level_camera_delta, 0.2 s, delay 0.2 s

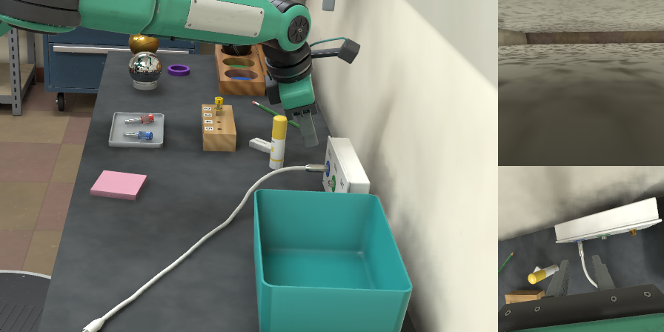R 128 489 1190, 32 90 30, 7 30 -95, 36. L 170 338 1466, 0 100 0, -11 0 -99, 110. Camera 1424, 3 43 90, 100 -7 0

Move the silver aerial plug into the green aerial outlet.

R503504501500500499500 L500500500500500500500
